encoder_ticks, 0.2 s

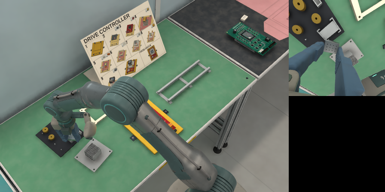R joints -21 44 89 -4 53 -114, 585 196 71, -8 -9 -99, -67 -73 12, 37. Torso joints 175. Base. Camera -120 407 1273, 46 -38 -80, -63 -78 1
1811,2546,3063,2002,2650,751,37,175,0,0,2048

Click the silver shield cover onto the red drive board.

1862,2498,3157,2037,2614,939,28,175,0,0,2048
